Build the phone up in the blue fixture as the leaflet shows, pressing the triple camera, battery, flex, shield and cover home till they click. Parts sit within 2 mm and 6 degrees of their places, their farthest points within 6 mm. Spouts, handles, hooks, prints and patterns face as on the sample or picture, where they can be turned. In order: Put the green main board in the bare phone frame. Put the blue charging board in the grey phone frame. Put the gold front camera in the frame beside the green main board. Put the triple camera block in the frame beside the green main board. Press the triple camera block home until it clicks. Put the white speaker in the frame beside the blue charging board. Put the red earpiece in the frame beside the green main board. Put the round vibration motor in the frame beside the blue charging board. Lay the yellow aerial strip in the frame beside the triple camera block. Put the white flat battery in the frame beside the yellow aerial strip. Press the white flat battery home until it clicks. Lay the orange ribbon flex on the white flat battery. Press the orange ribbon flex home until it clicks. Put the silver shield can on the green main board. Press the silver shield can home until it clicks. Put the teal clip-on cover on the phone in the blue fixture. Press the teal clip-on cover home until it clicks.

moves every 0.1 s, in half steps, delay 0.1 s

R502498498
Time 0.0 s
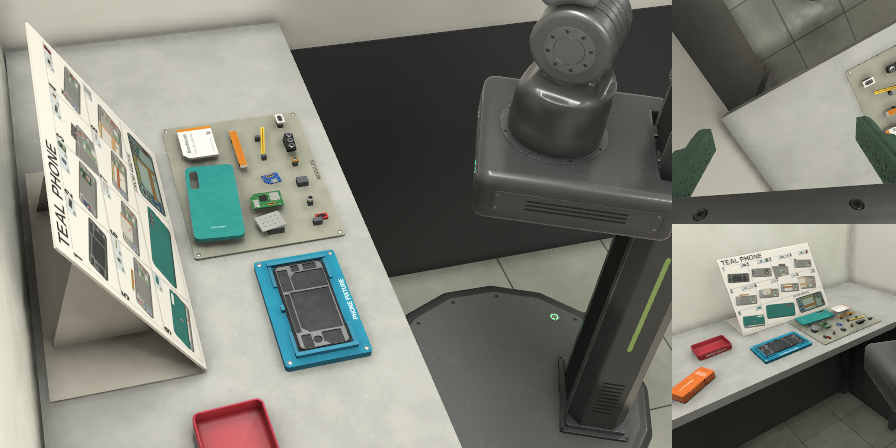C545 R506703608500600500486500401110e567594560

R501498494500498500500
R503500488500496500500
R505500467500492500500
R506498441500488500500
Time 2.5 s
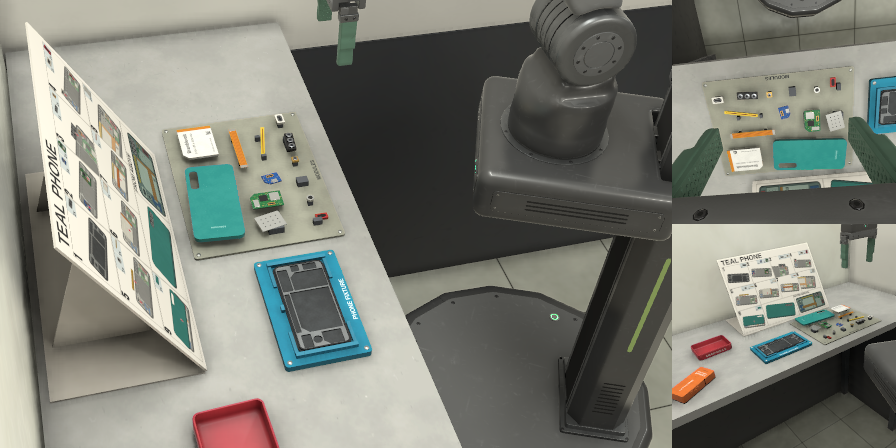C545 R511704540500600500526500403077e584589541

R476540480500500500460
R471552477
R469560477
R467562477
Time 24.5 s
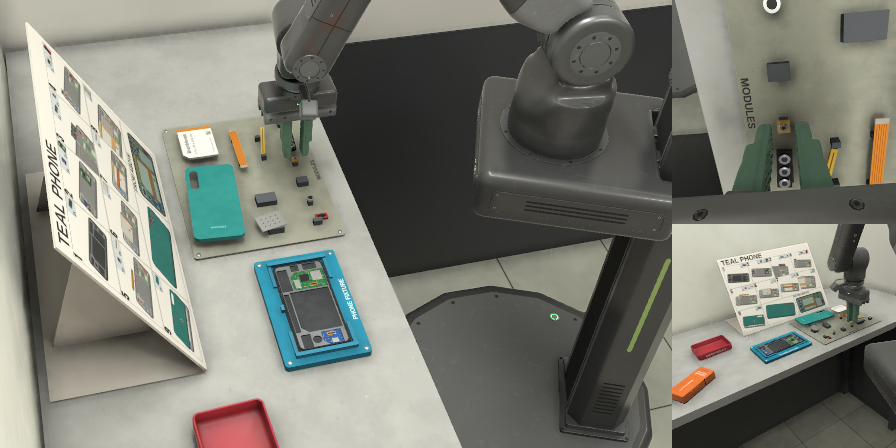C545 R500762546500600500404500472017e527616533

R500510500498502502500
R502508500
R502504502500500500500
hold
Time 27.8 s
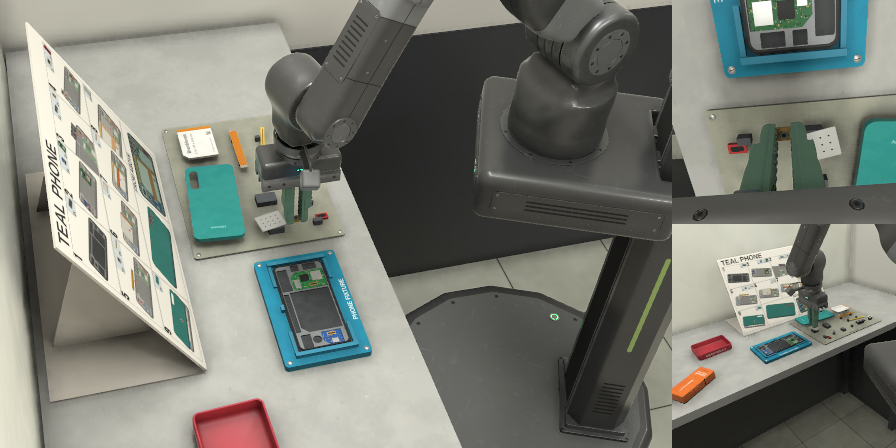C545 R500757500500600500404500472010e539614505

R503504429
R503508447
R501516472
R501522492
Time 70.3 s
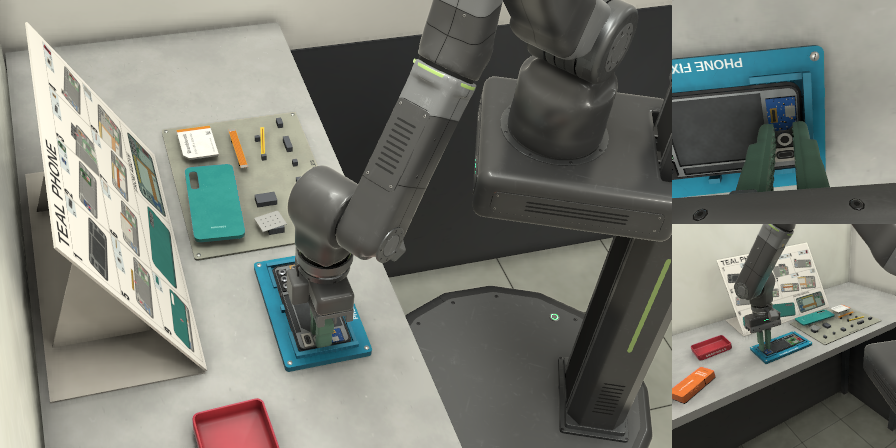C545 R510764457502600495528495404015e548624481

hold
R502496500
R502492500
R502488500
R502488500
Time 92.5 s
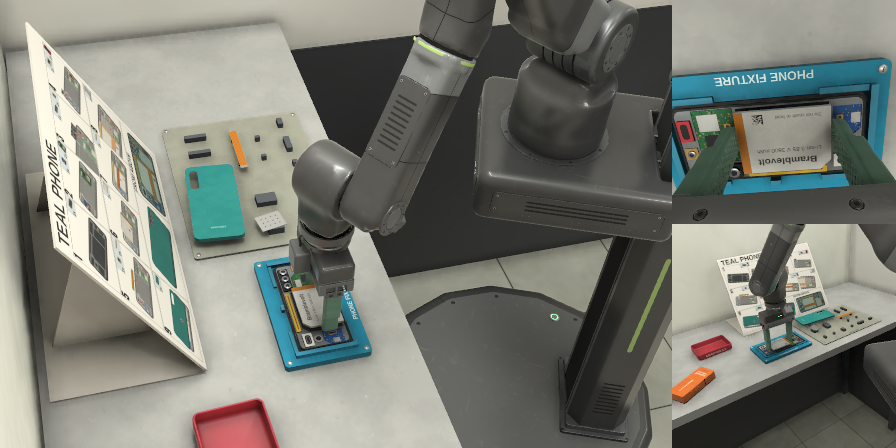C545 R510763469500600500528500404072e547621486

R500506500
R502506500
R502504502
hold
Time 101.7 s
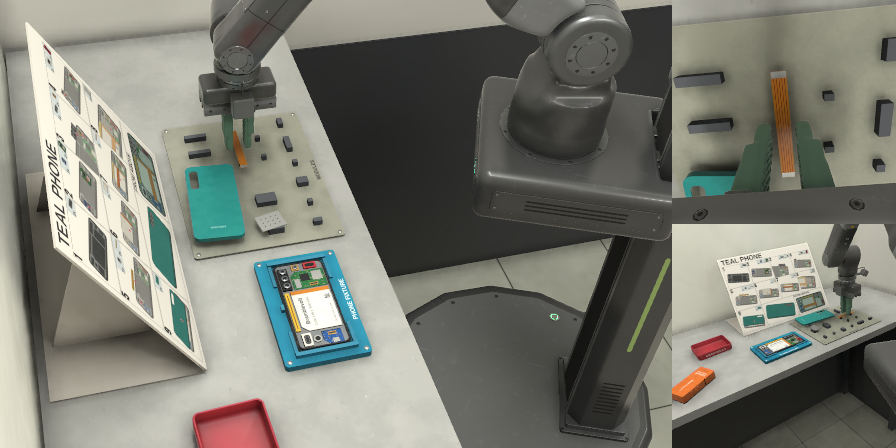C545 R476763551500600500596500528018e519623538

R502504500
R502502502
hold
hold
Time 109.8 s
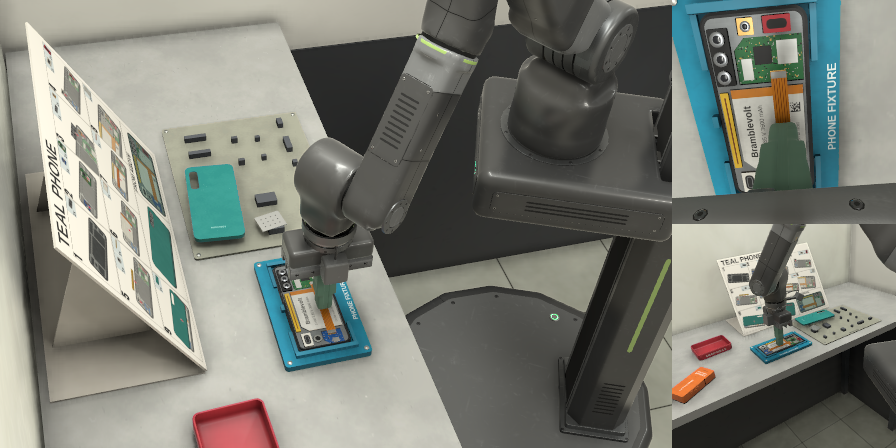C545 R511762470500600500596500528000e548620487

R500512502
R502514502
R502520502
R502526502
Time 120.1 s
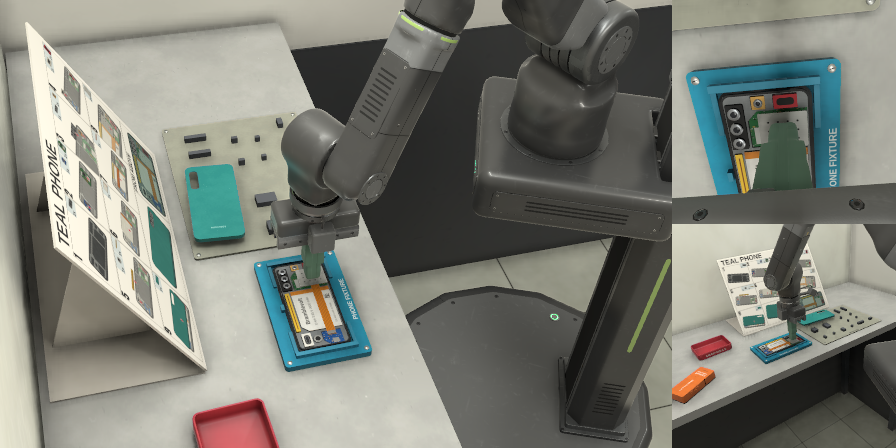C545 R507762483500600500596500528000e543618493

hold
R500504500
R500508502500498500500
R502512502
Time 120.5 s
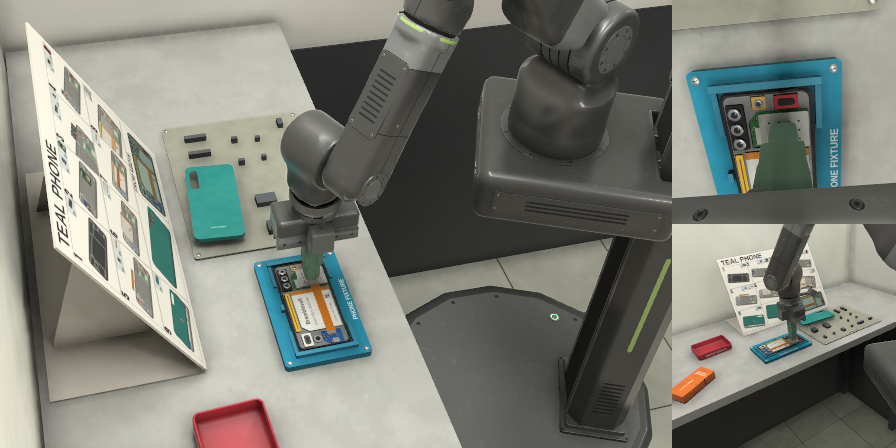C545 R507763483500600500596500528000e542619493

R502516502
R502518502
R502526502
R502530502500500500500
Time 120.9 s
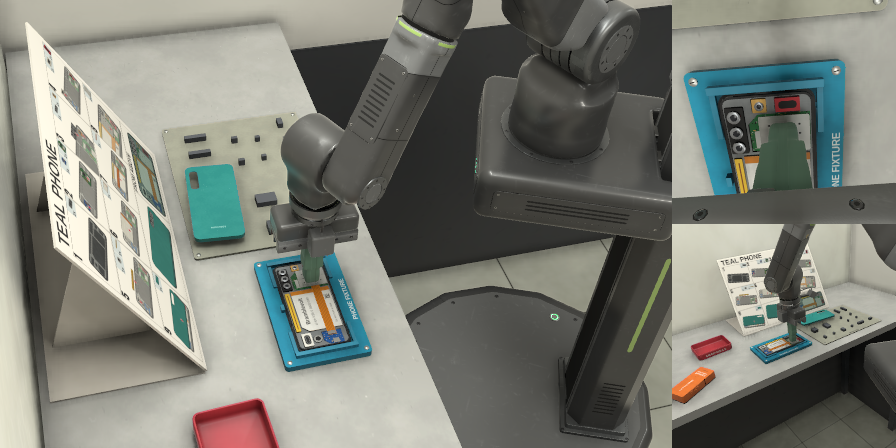C545 R507764483500600500596500529000e541620492

R502534502
hold
hold
R502524502
R502516502
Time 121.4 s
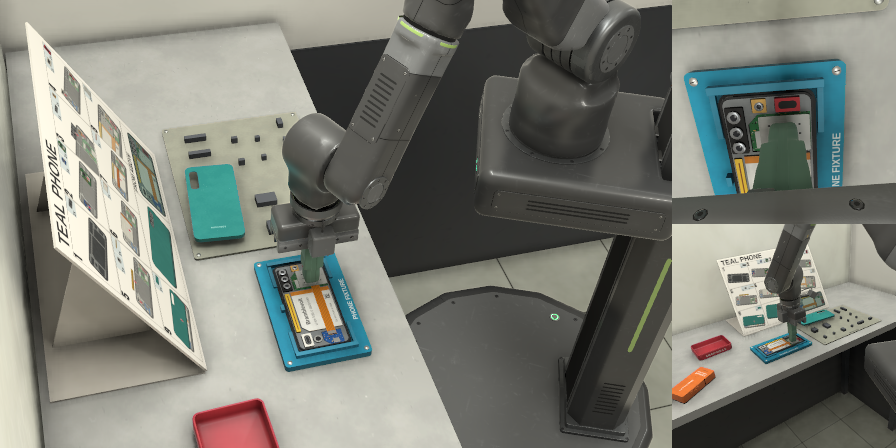C545 R507764483499600500596501529000e542620492

R502508502
R502502502
R502500502
hold
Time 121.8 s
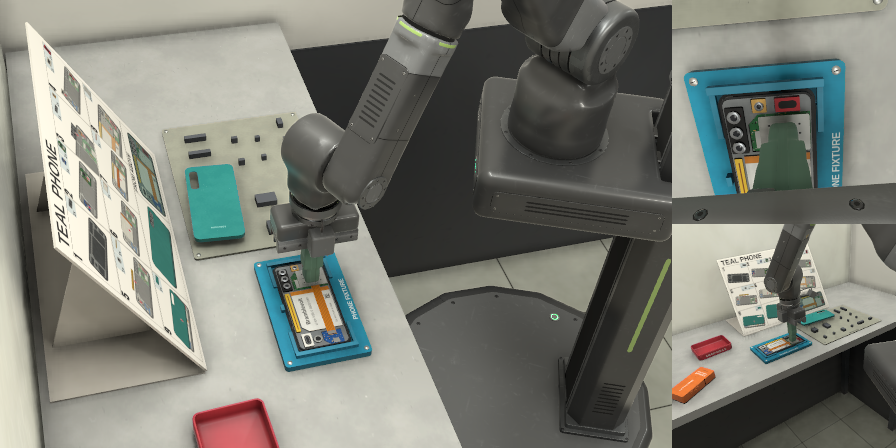C545 R507764483500600500596500529000e542620493

hold
R502490502500500500540
R500478504500500500540
R493464511500502500540
R482456522498502500540
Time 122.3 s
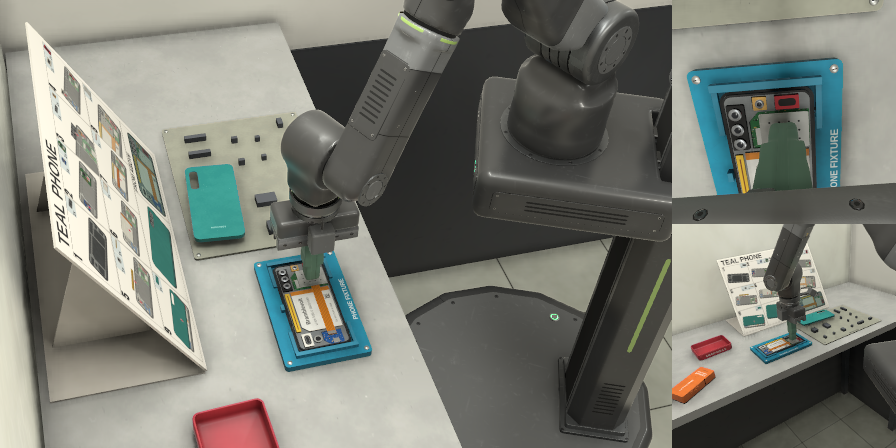C545 R506760483500600500596500529000e544617495

R462466540498502500540
R443484556500504500540
R433496567502506500540
R427498572500504500529
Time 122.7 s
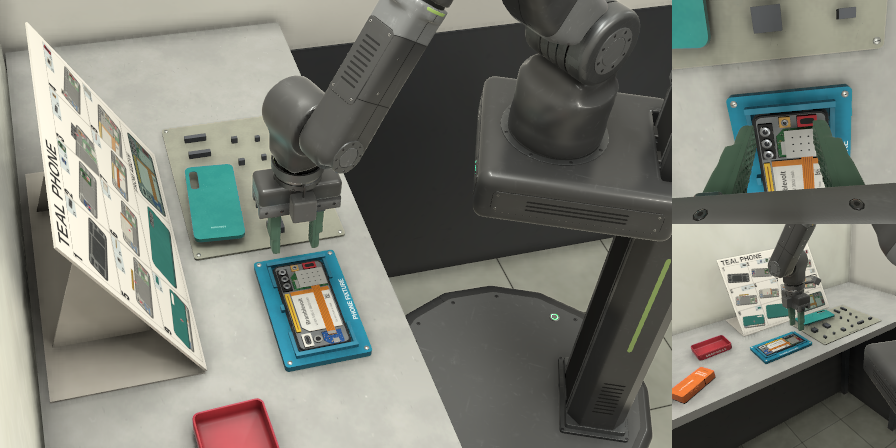C545 R497755493500600500597500526062e539615505

R427498574500504500500
R427500574500504500500
R429500572500504502500
R435500567500504502500
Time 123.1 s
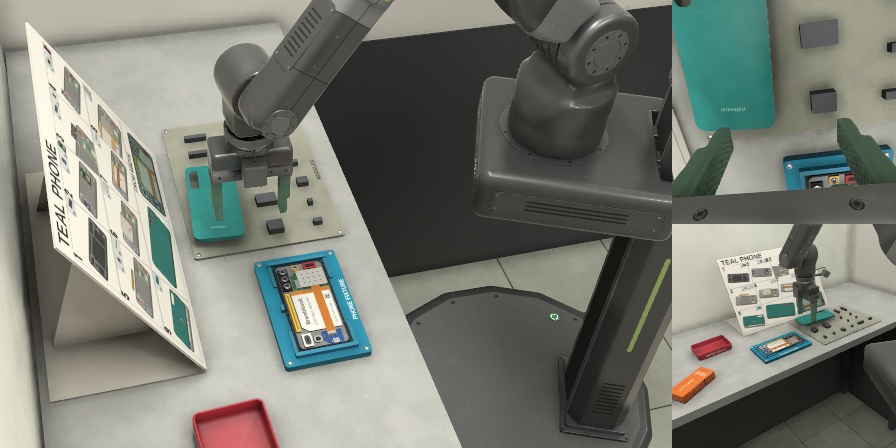C545 R482755507501600499597499523081e531618512

R449498552502504502500
R467498536502504500500
R484498518
R495498507
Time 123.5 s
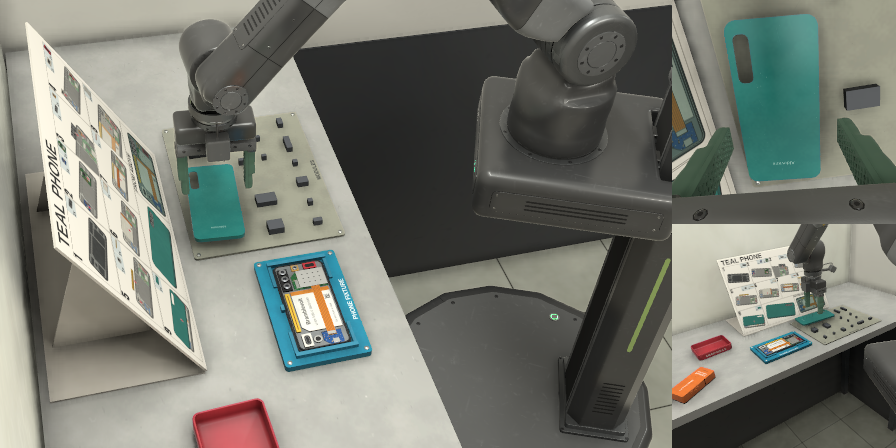C545 R470755519501600500598499520081e524621520

R500500502
R502502502
R502504502
hold
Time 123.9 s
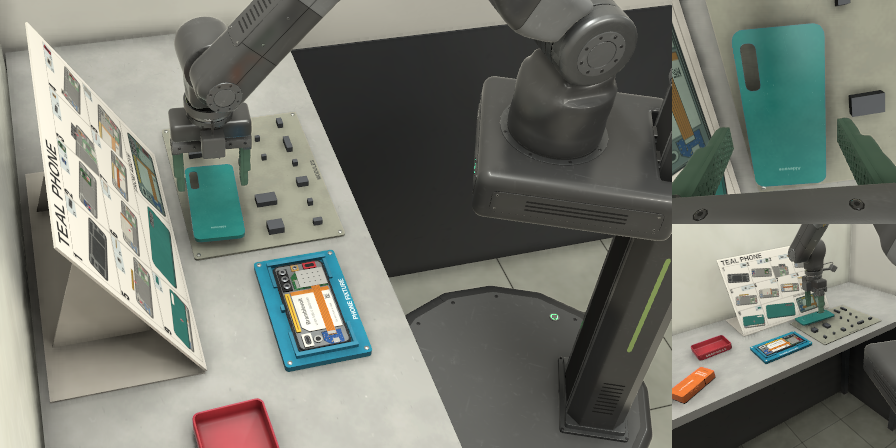C545 R469755519500600500598500520081e524621520

hold
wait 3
R504500500
hold
hold
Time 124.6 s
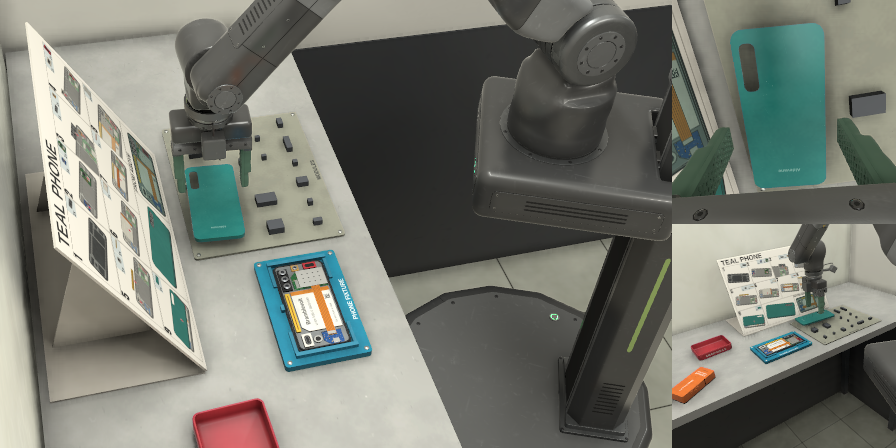C545 R470755519500600500598500520081e524622520

R502498502
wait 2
R502504502
R502512502
R502518500
R502522500
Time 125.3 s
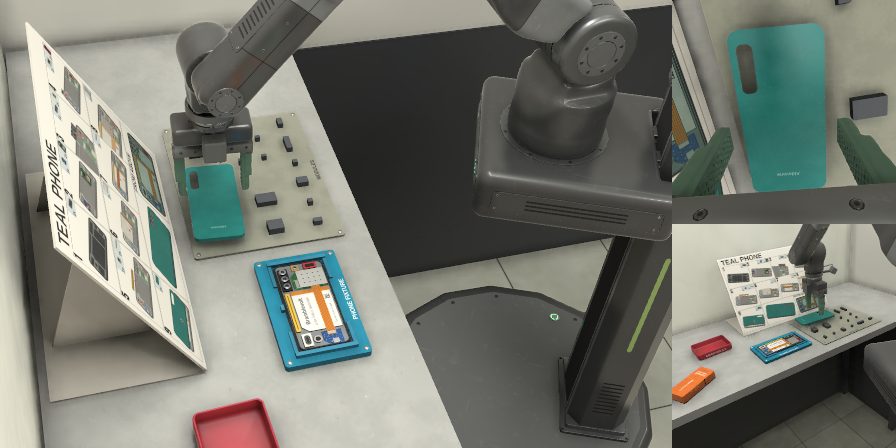C545 R470757519501600500598499520081e523623519

R502522502
R502520502
R502514502
R502508500
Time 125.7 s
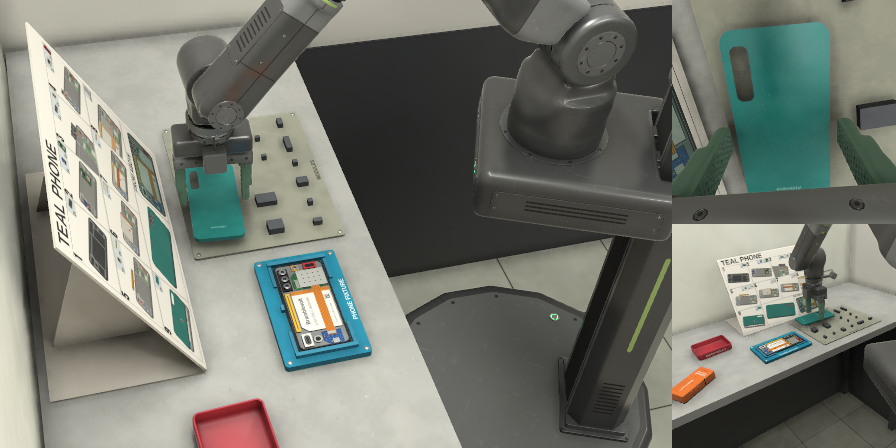C545 R470763519500600500598500520081e520626518

R502504502
R502502502
hold
hold
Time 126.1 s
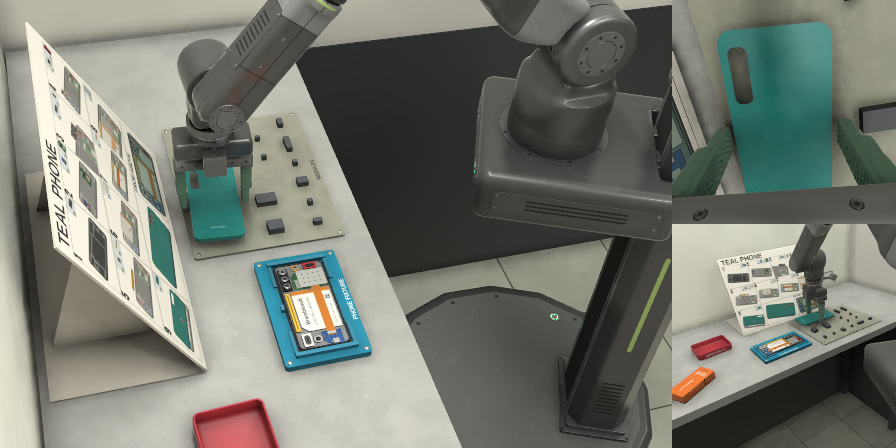C545 R470763519500600500598500520081e520627518

R502500500498500502497
hold
R502498502500500500500
hold
R500498502500500500497
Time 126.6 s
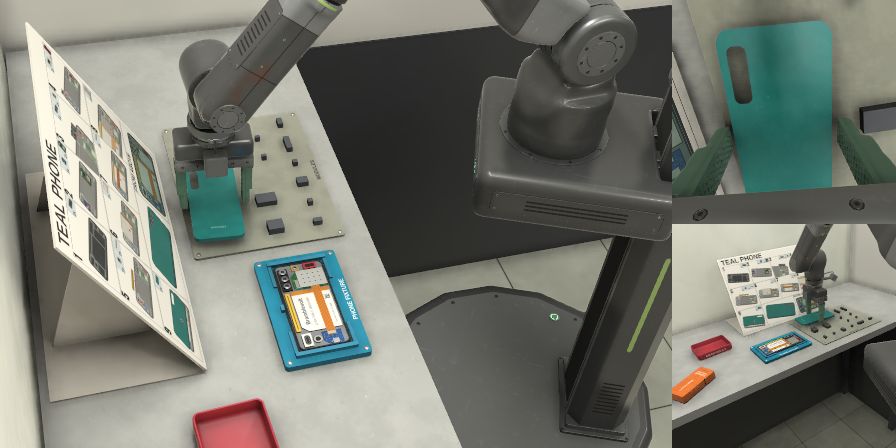C545 R470764519500600500598500520078e520627518

hold
R502498502500500500497
hold
R502498500500500500497
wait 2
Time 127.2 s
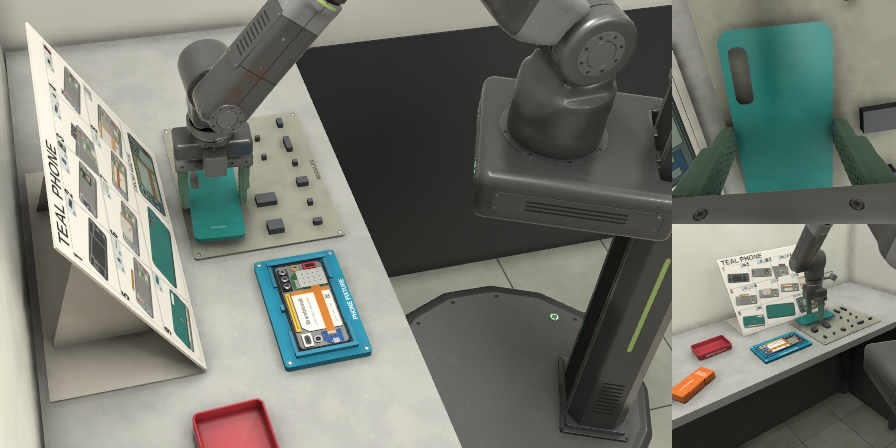C545 R470763519500600500598500520075e520627518

hold
R502490502
R504478500
R509468493
R516464482
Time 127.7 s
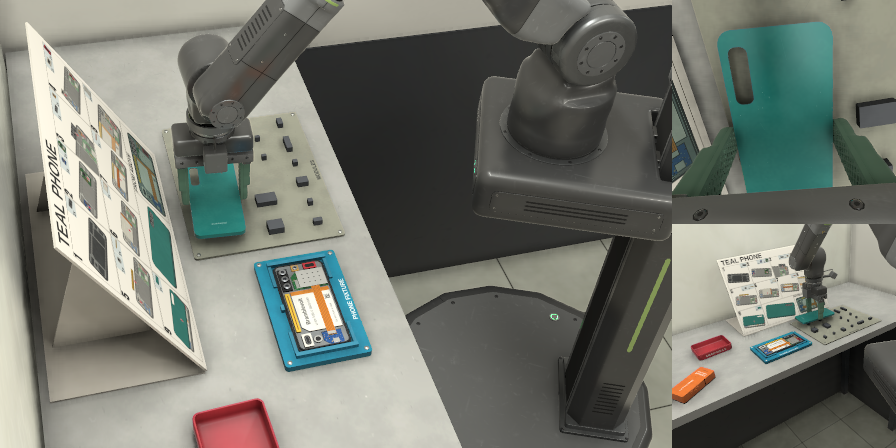C545 R470761519500600500598500520075e521625518

R530476463500498500500
R545490445500496500500
R557498432500496500500
R561498425500496500500
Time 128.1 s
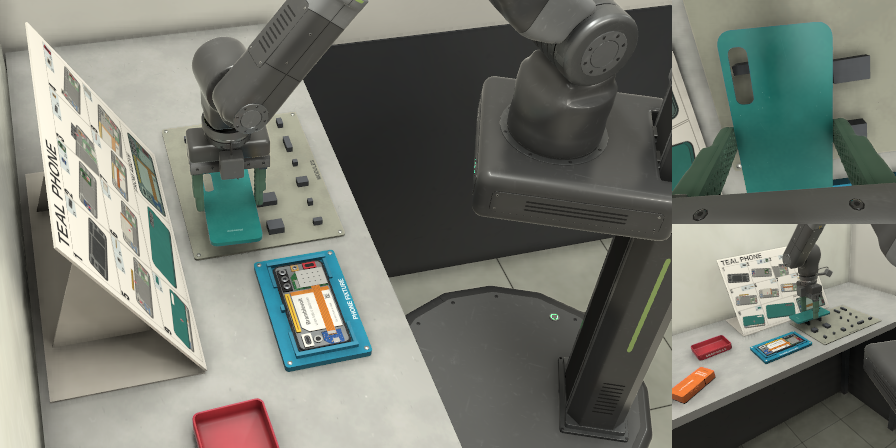C545 R479757507500600500597500522075e529620512

R563498425
R563498425498496500500
R563498425
R561498425500496500500
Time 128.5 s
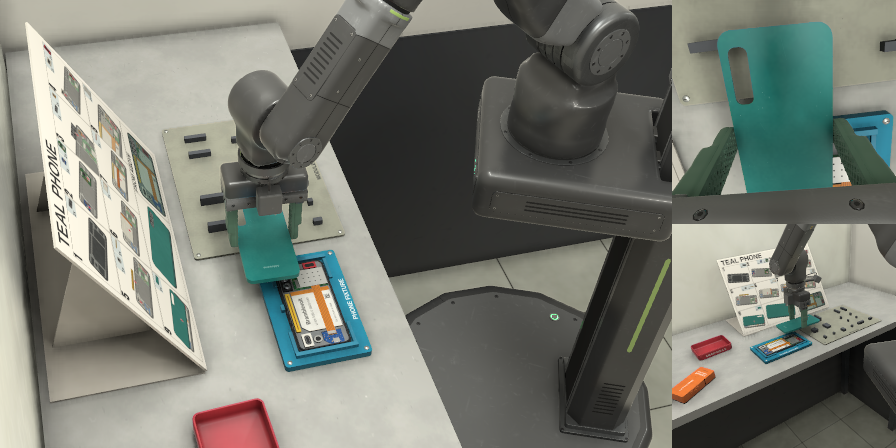C545 R493757490500600500597500525075e538618501

R561498425
R559498430500496498500
R549502445
R534508460498498500500
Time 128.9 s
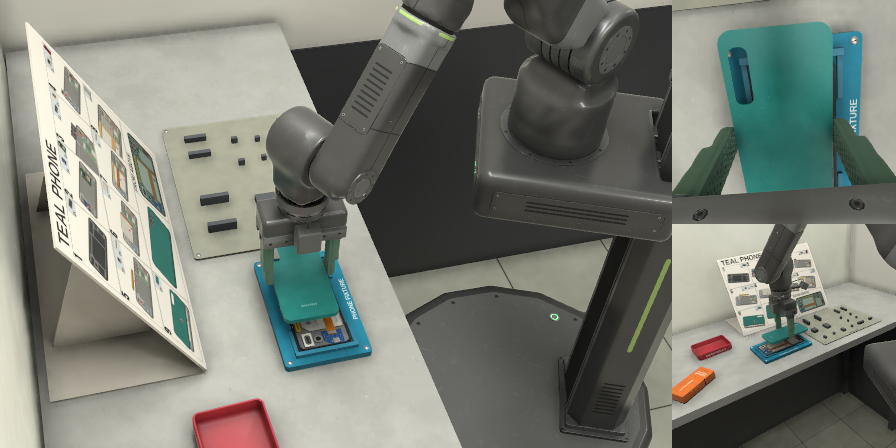C545 R504757476500600501596500527075e544617494

R520516478498498500500
R509520491
R502516500
R500510502
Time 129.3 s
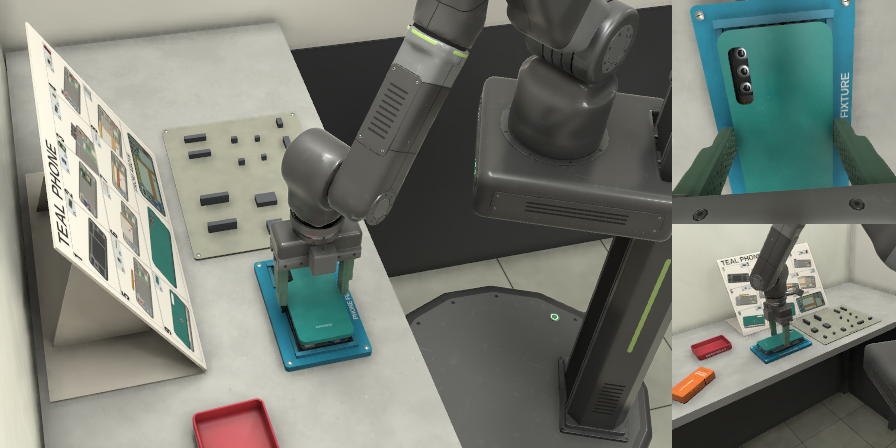C545 R507760471500600500596500528075e546619489

R500504502
hold
hold
R500502502
R500508502
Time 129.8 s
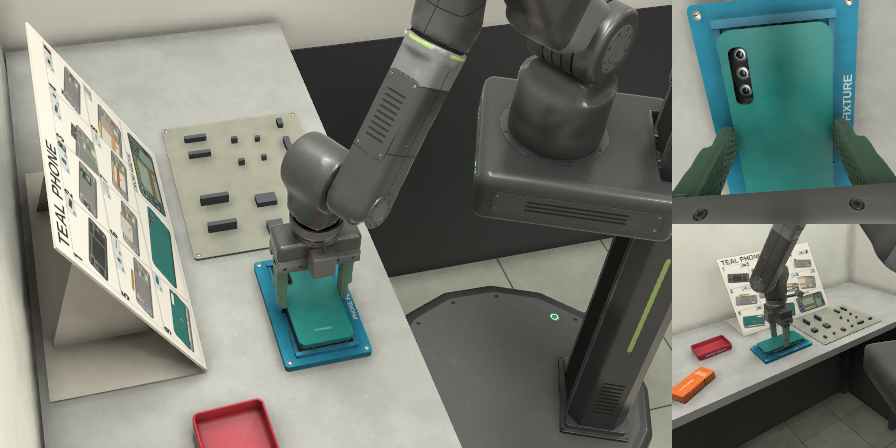C545 R507761471500600500596500528075e545620488

R500510502
R500508502
hold
R502502502
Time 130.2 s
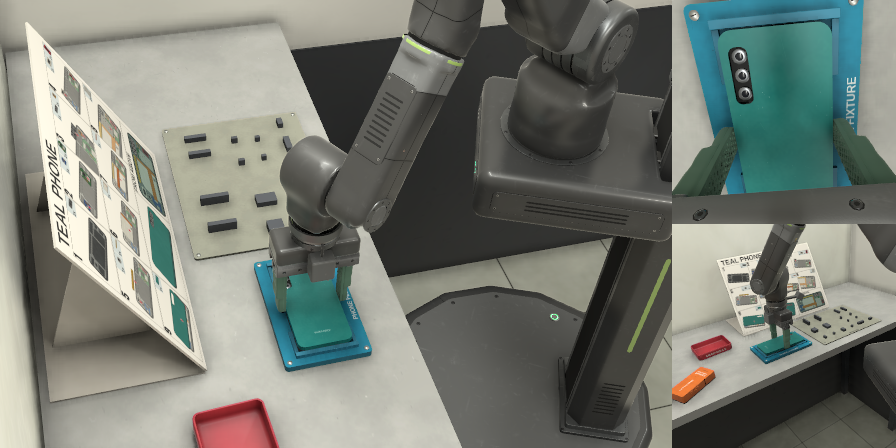C545 R507763471500600500596500528075e544621488

R502502502
hold
hold
R502500502500500500504
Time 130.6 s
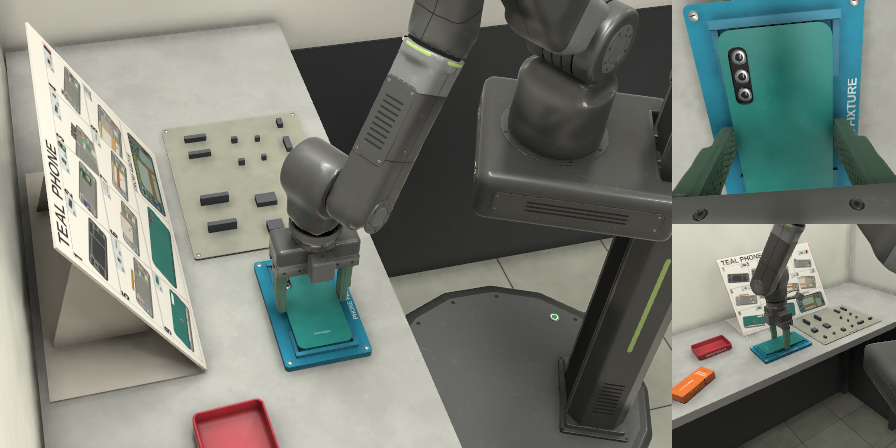C545 R507764471500600500596500528075e544622487

hold
hold
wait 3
R500498502
R500494502
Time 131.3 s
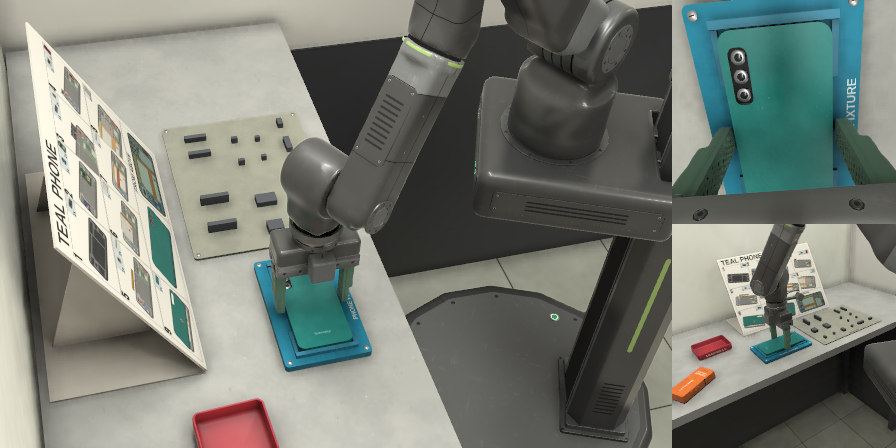C545 R507764471500600500596500528079e544622487

R502488502
R502486502
R502490502
R500494502
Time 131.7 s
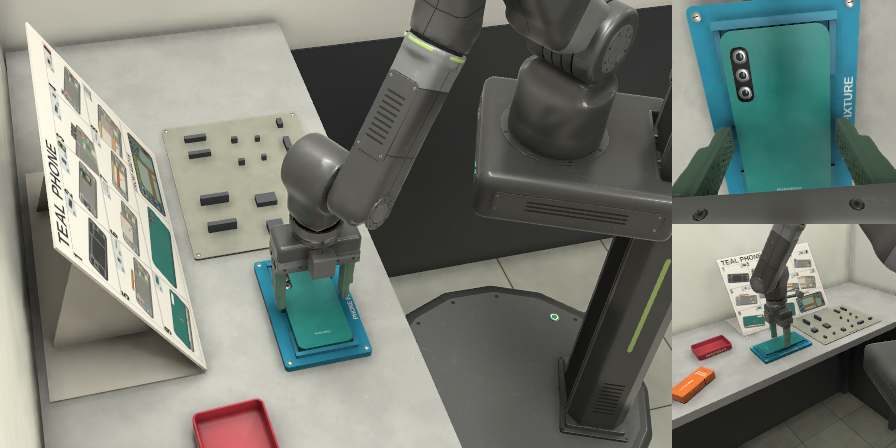C545 R507762472500600500596500528079e545621488

hold
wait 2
R502500500500500500460
R502500500500500500460
R502498502500500500460
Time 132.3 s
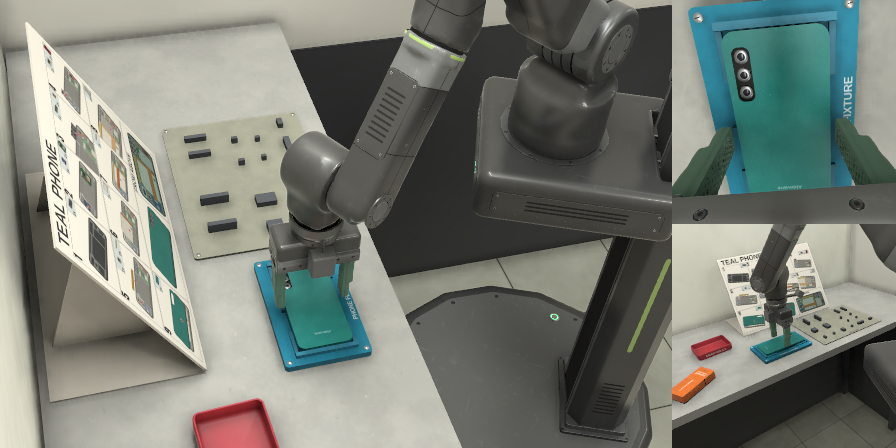C545 R507761472500600500596500528079e545620488

hold
R500498502500500500460
R500498502500500500462
hold
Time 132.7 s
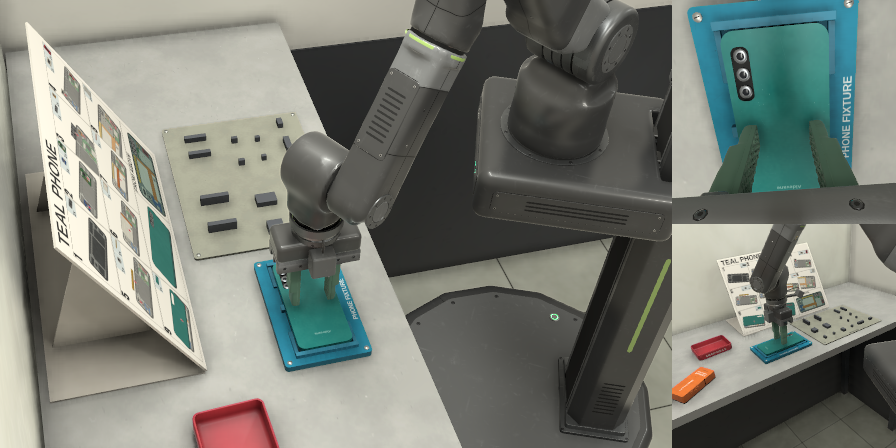C545 R507761472500600500596500528038e545620488

hold
hold
hold
R502502500
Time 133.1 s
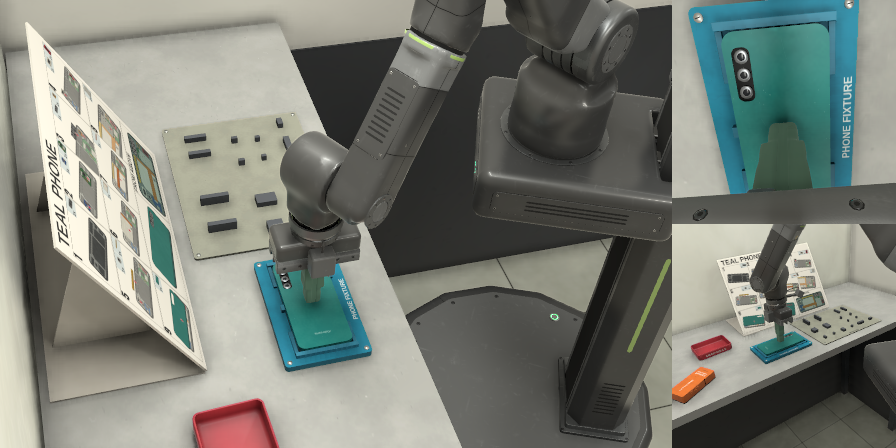C545 R507761472500600500596500528000e545620488

R502508500
R500512500
R500514500
R502516502
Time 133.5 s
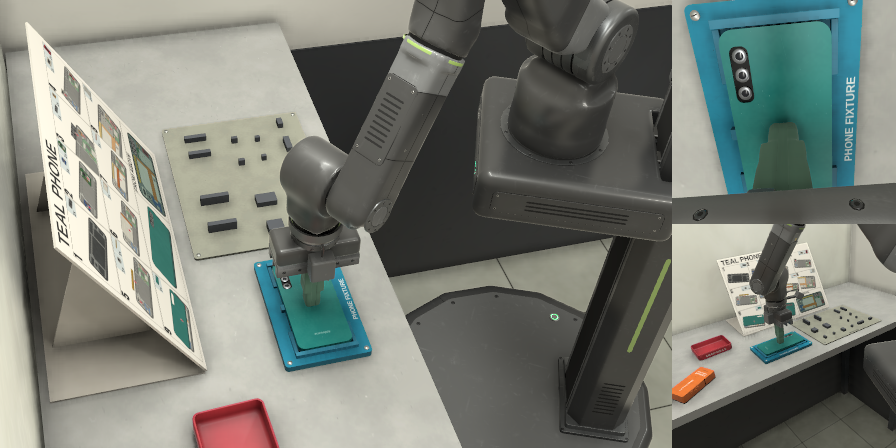C545 R507763471500600500596500528000e545621487

R502524502
R502530502
R502534502
R502536502
